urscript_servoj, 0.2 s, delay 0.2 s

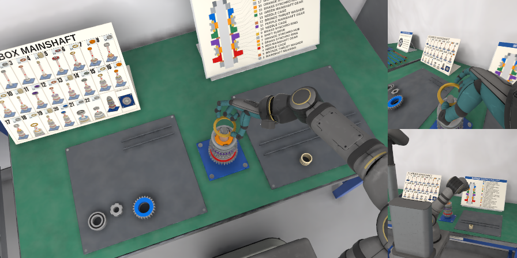R joints 79 35 70 108 28 46 -36, 479 18 213, -18 66 -73, 96 26 0, 33, tips 13 8 92, 13 71 93, 5 38 54. Torso joints 508. Base. Camera 151 165 983, 41 -9 -91, -31 -95 -5
servoj([1.3805, 0.6051, 1.2233, 1.8829, 0.4914, 0.7963, -0.6199])
rq_move(150)
set_thumb([0.013, 0.008, 0.092])
set_index([0.013, 0.071, 0.093])
set_middle([0.005, 0.038, 0.054])
set_torso([0.508])
set_base([0.000, 0.000, 0.0000])

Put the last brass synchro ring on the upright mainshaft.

servoj([1.3550, 0.6616, 1.1868, 1.9173, 0.4755, 0.7348, -0.6669])
rq_move(199)
set_thumb([0.013, 0.013, 0.091])
set_index([0.013, 0.065, 0.092])
set_base([0.000, 0.000, 0.0001])
